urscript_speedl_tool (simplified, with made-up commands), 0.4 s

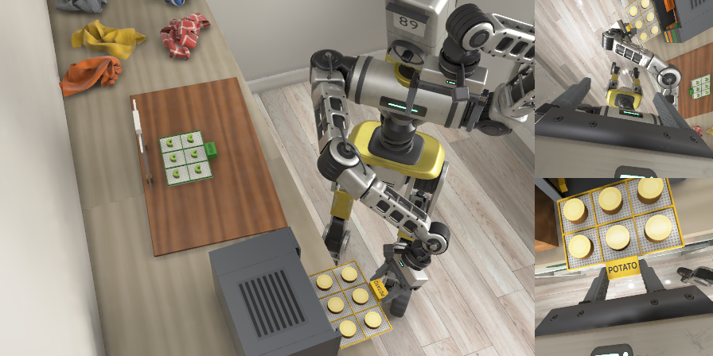R 283 1258 654, -50 85 -18, -35 0 94, 51. L 337 765 775, 0 100 0, -93 0 38, 110. Base. Camera 1330, 0 78 63, 100 0 0

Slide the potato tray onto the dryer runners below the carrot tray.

right: speedl(in_tool([0.029, 0.002, 0.028, 0.00, 0.00, 0.00]), a=5)
right: rq_move(164)
left: speedl(in_tool([0.000, 0.000, 0.000, 0.00, 0.00, 0.00]), a=5)
left: rq_move(0)
set_base([0.000, 0.000, 0.000])
